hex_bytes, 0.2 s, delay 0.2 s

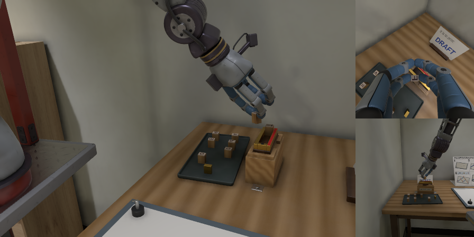R 173 215 627, 63 77 10, 32 -14 -94, 0, tips 18 -7 146, 18 6 146, -18 15 146, -18 -16 146. Base. Camera 1148, -2 35 94, 100 6 0

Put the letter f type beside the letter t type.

81D80A81A8B4820700FFF800800800800800800800800800800800800800800800
